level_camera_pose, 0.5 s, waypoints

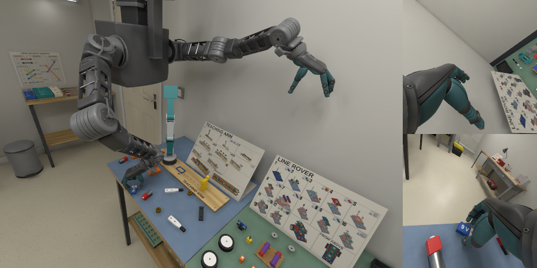R -276 711 693, -1 100 0, -99 -1 -15, 38, tips 15 20 124, 24 73 125, 7 73 125, -10 40 66. L 406 139 658, 25 96 15, -84 14 52, 96, tips 15 12 123, 21 -106 124, 4 -106 125, -13 -107 122. Base. Camera 1591, 5 47 88, 100 -10 0
R431678423499600500401499485038t500500500i500500500m500500500r500500500 L602535414525596515416514552096t500500500i500500500m500500500r500500500 B500500500

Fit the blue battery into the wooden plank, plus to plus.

R431680423499600500401499485030t500504500i500495500m499496500
